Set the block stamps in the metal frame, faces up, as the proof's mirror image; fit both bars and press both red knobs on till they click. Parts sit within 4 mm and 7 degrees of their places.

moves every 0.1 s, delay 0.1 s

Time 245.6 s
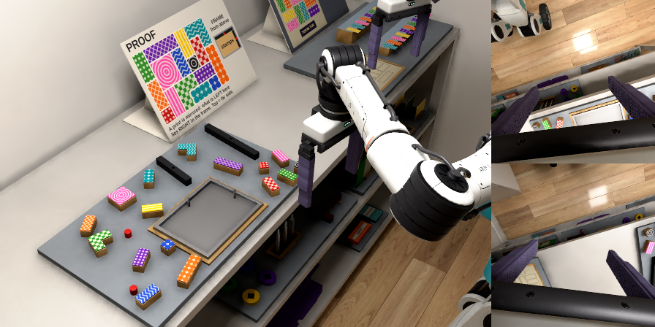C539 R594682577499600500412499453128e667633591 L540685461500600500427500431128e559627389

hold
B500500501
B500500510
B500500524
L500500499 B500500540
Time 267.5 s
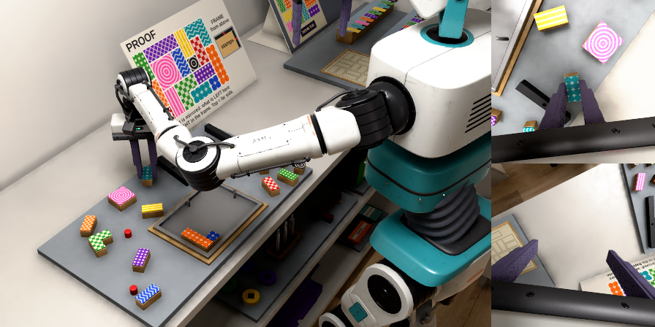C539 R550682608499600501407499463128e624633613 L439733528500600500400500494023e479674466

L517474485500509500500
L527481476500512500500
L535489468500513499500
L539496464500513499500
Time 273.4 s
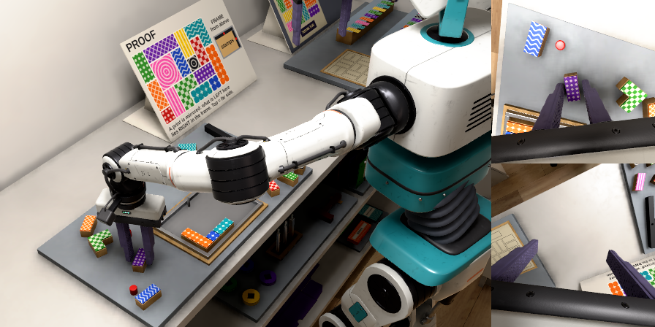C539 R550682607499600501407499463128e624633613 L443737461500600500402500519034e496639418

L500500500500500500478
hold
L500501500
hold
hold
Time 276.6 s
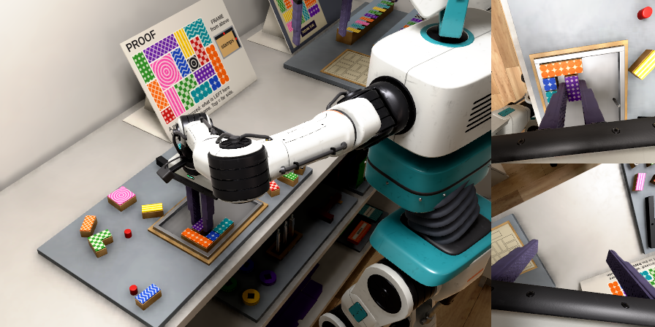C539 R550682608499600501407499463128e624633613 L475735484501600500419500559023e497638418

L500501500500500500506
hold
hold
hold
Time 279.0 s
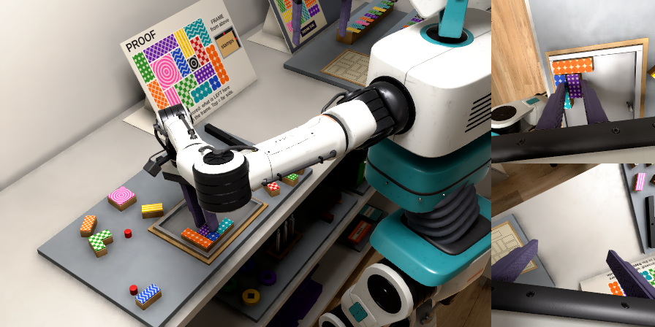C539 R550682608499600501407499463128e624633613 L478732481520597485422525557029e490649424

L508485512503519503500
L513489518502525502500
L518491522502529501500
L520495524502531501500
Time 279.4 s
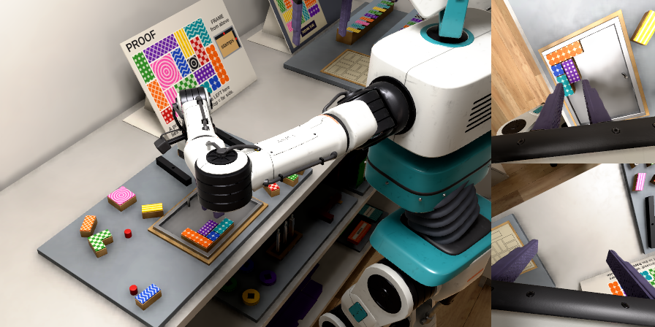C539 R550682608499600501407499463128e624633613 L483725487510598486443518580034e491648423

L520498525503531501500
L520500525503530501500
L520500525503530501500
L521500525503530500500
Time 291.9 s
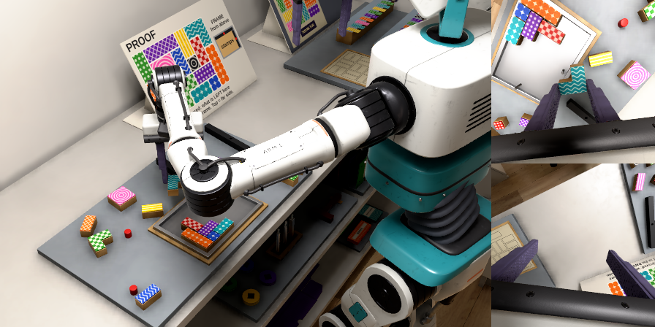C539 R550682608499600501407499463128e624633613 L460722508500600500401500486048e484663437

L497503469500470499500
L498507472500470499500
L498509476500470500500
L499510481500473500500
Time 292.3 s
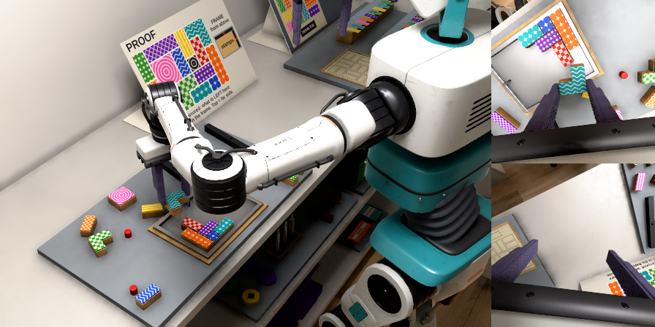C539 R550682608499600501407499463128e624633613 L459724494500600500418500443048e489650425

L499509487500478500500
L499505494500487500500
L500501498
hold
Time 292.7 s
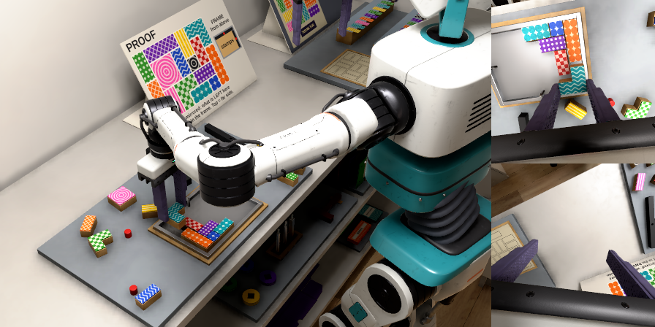C539 R550682607499600501407499463128e624633613 L458728488500600500441500419048e492644422

hold
L500504501
L499509502
L499514501
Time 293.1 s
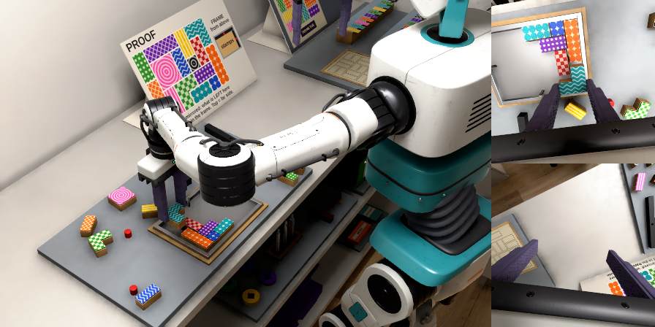C539 R550682607499600501407499463128e624633613 L459728488500600500441500419048e492644422

L500515500
L501512499
L501509498
L501506499
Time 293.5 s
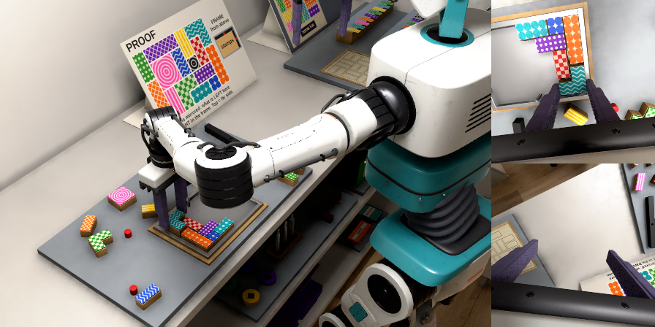C539 R550682607499600501407499463128e624633613 L459734488500600500441500419048e491646423

L500503499500500500510
L500501499500501500506
hold
hold
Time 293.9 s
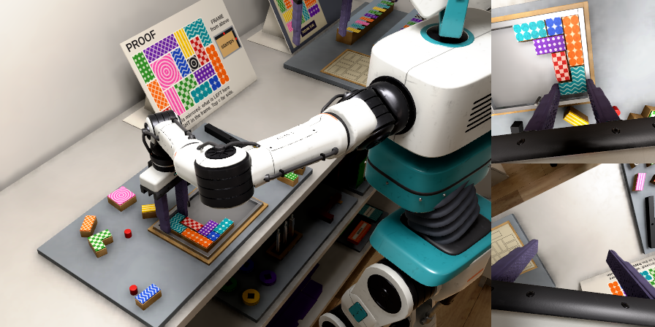C539 R550682608499600501407499463128e624633613 L459736488500600500441500419048e491646423

hold
hold
hold
hold
L500490500
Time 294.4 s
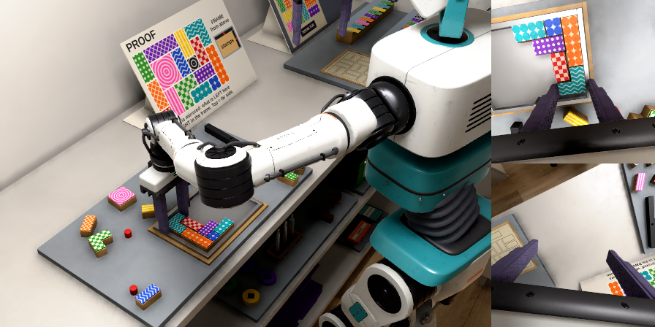C539 R550682608499600501407499463128e624633613 L459736488500600500440500420054e491646423

L502479502500499500480
L510476507500498500500
L519479513499497500500
L530485521500496500500
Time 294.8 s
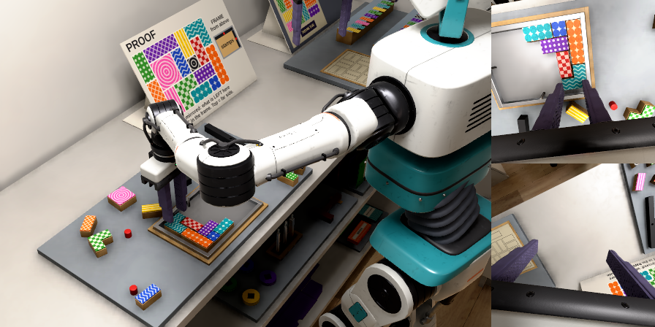C539 R550682607499600501407499463128e624633613 L461729489500600500442500419034e492644422

L539492527500495499500
L542497529500495499500
L543500531500495500500
L543500531500495500500
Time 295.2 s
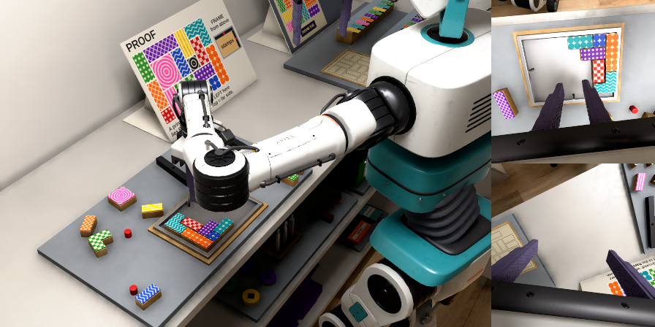C539 R550682608499600501407499463128e624633613 L477724500500600500448500415034e489651426

L543500530500495499500
L543500530500495499500e488538538
L543501530500495499500
L543501531500495499500e492530549
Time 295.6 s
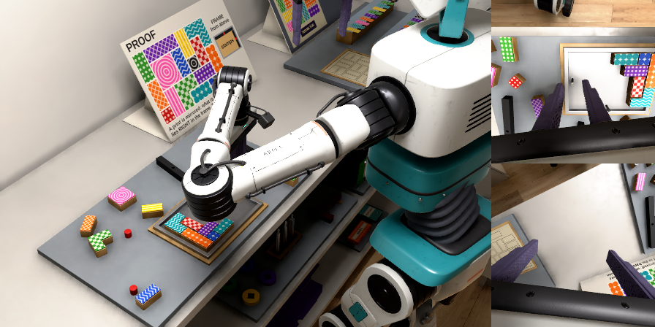C539 R550682607499600501407499463128e624633613 L496724513500600500454500411034e483668440

L544500531500495500500e492518552
L544500530500495500500e492505553
L543501529501495499500e496499553
L539504527501495499500e498494549
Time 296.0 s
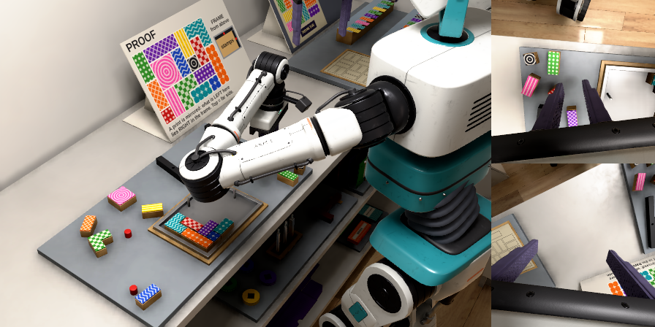C539 R550682607499600501407499463128e624633613 L516724526499600499461499408034e480677464

L535507525500495499500e499489544
L527510519500495499500e502492533
L519511513501496499500e504500520
L510507506
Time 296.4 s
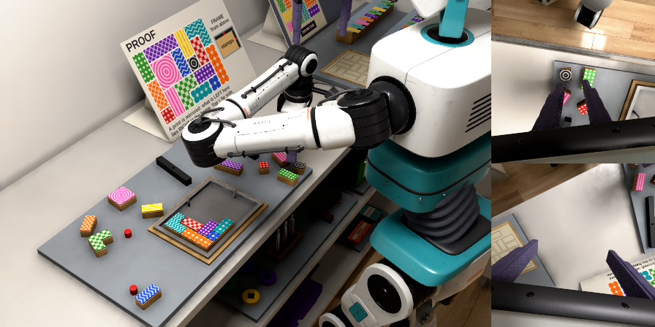C539 R550682608499600501407499463128e624633613 L531727537499600499469499405034e481674484

L503503502
hold
hold
L500507499500505500500
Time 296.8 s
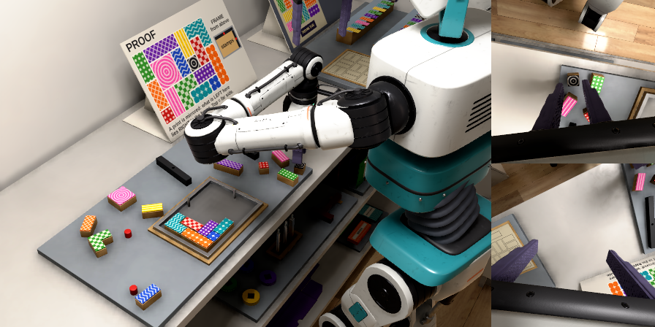C539 R550682607499600501407499463128e624633613 L534729539500600500470500405034e481675487

L500515499500510500500
L500518499500507500500
L500516499500502500478
L500510500
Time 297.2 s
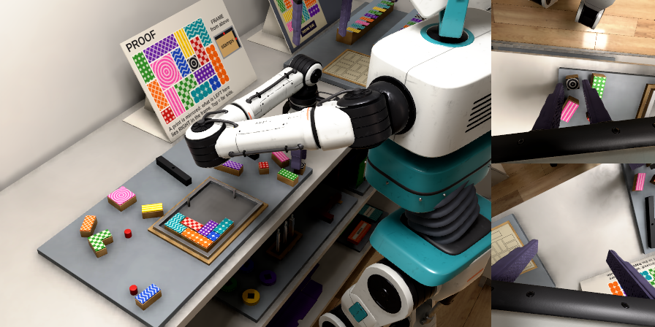C539 R550682607499600501407499463128e624633613 L534735538500600500461500408034e482677485

hold
hold
hold
hold
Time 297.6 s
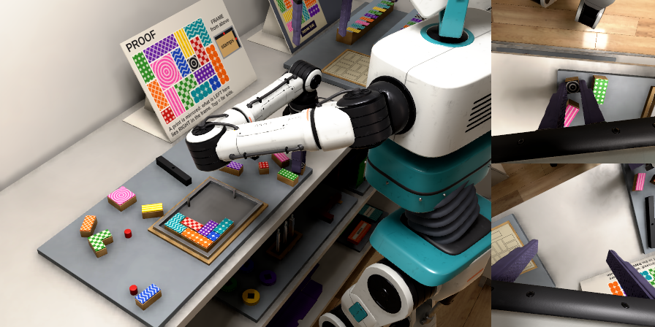C539 R550682608499600501407499463128e624633613 L534737538500600500461500408023e482678484

hold
L500487500
L499473499
L493470494500502500500
L484474487499503500500
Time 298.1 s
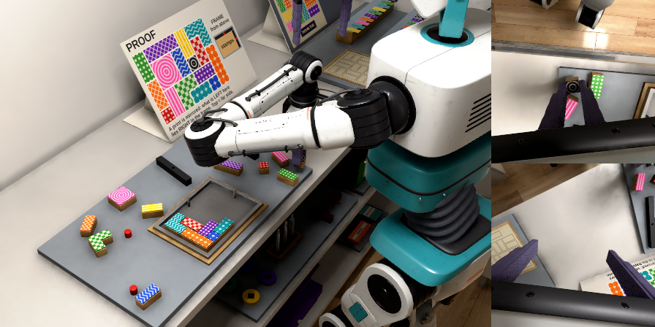C539 R550682608499600501407499463128e624633613 L533729538500600501461500408023e481676485

L473482478499503500500
L465489471499503500500
L462495468500504500500
L461499468500504500500
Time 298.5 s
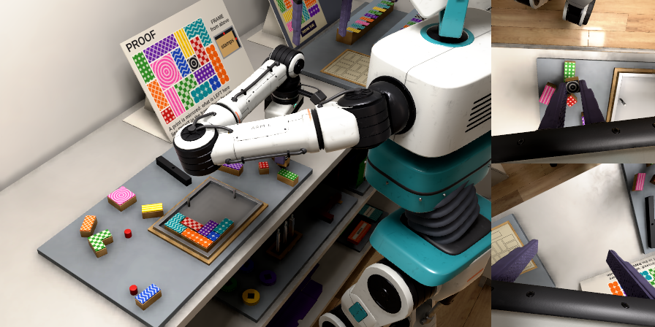C539 R550682607499600501407499463128e624633613 L520722527500600500456500410023e478668470

L461500467499504500500
L461500468499504501500
L461500468500504501500
L461500468500504500500
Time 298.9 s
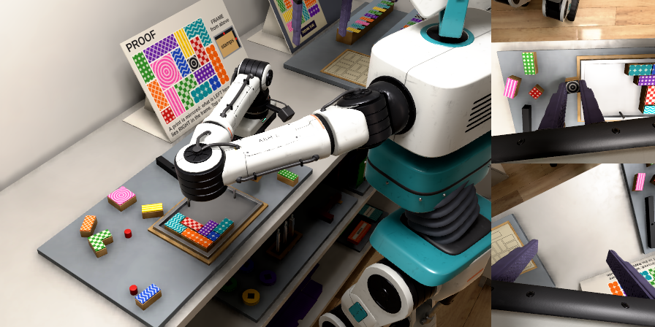C539 R550682607499600501407499463128e624633613 L503722513500600500451500413023e481661444

L461500467499504500500
L462501468499504501500
L465504471500504501500
L469508475500504500500
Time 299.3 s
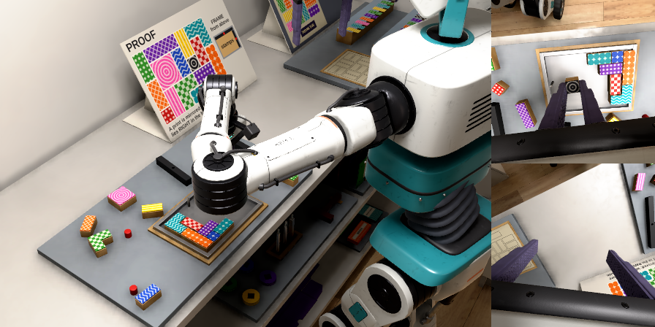C539 R550682608499600501407499463128e624633613 L485723499500600500445500416023e489651426

L476511480500503501500
L484512486499503501500
L492507493
hold
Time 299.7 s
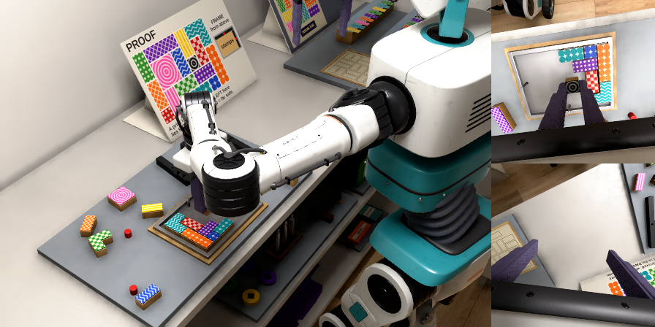C539 R550682607499600501407499463128e624633613 L476727491500600500441500419023e494647420

L500500500
hold
L500501500
L501505501501500500500
L501509501
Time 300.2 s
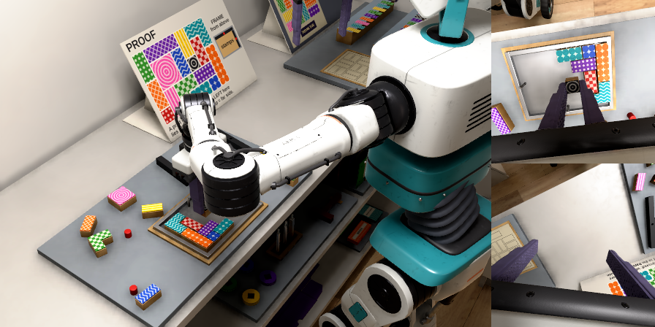C539 R550682608499600501407499463128e624633613 L476728491500600500441500419023e494647420

L500513500
L500515500
L501513499
L501509499
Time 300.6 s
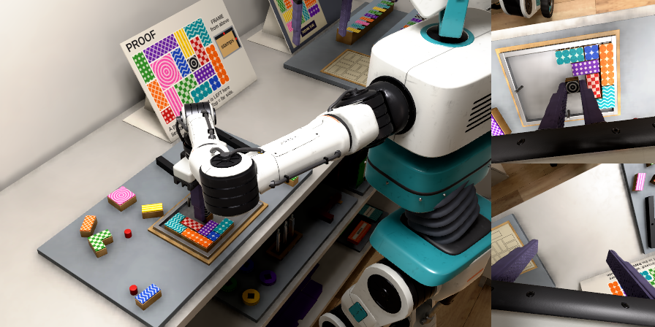C539 R550682608499600501407499463128e624633613 L476734491500600500441500419023e493647421

L501505499
L501503499500500500510
L500502499500500500506
hold
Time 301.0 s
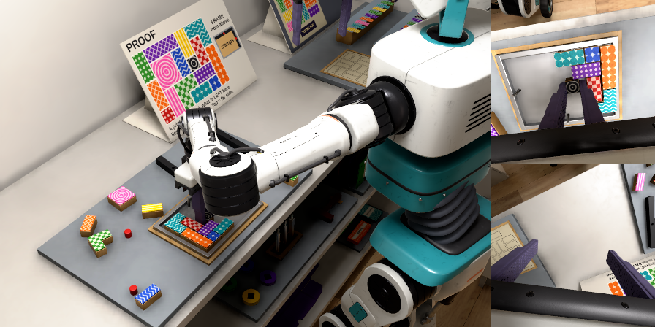C539 R550682607499600501407499463128e624633613 L476736491500600500441500419023e493647421

L500500500
hold
hold
L500499500499500500500
L500499500495500503500
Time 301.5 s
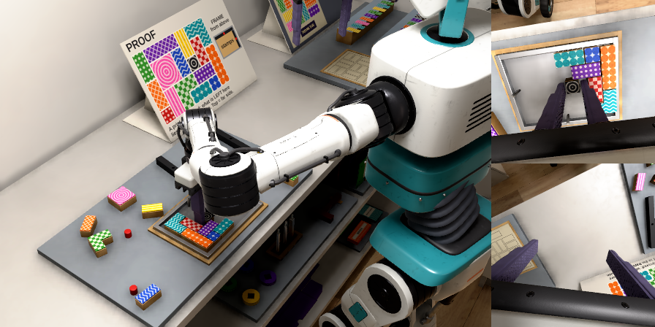C539 R550682607499600501407499463128e624633613 L476736491500600500441500419029e493647421

L500498500492500506500
L500497501490500507500
L500497501489500508500
L500498500489500508500
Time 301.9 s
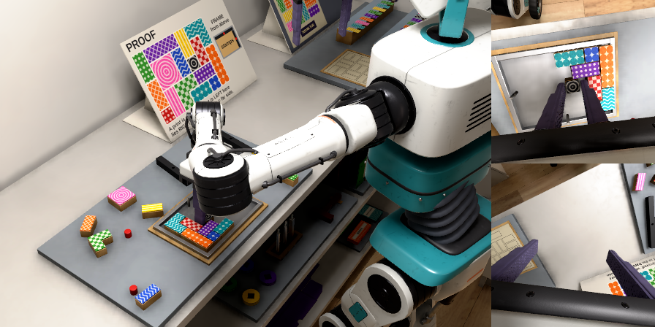C539 R550682608499600501407499463128e624633613 L476735491493599490442487420029e490651425

L500498500490500507500
L498498498494500504500
L496499495
L495500492
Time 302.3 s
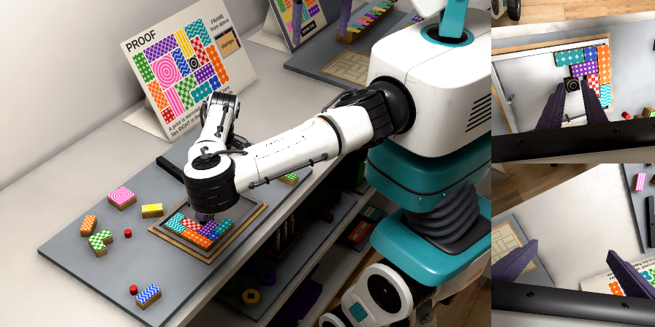C539 R550682608499600501407499463128e624633613 L476734491483596476444471423029e485657433

L496501492
L497500495
L498500497
L499500499
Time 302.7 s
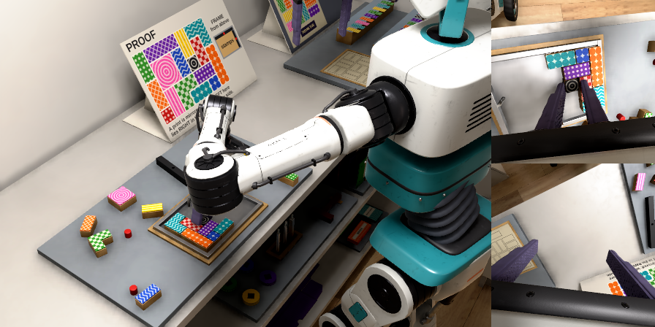C539 R550682607499600501407499463128e624633613 L474734488483596476444471423029e487656430

hold
hold
L500492502504500498500
L499484503508499495505
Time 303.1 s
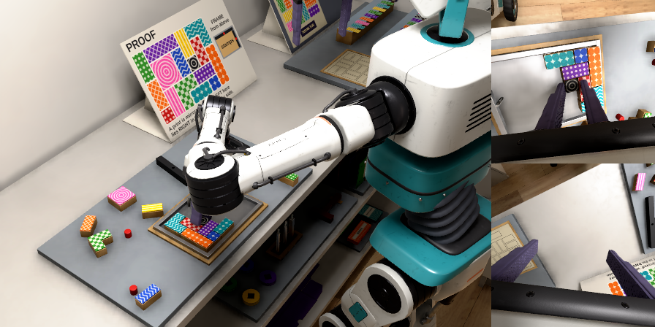C539 R550682608499600501407499463128e624633613 L474734488484596477443472423029e487655430

L490482506508491495500
L477485509506482496500
L464491513506476497500
L456496516507473498500
